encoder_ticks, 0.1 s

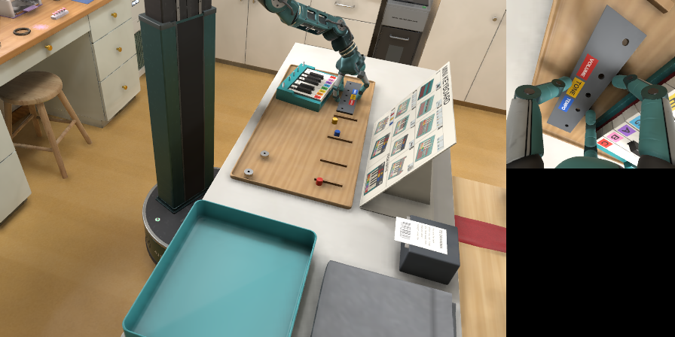R joints -63 21 48 -44 -40 -113, 335 380 803, 7 4 -100, -91 -40 -8, 72, tips 0 -42 153, 40 23 152, -39 22 153. Torso joints 827. Base. Camera 932 -874 1575, -47 59 -65, 74 66 7
1329,2284,2595,1551,1591,760,72,0,-42,153,40,23,152,-39,22,153,827,0,0,2048

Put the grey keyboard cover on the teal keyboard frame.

1330,2284,2590,1545,1595,767,51,0,-34,153,30,17,153,-28,16,153,827,0,0,2048
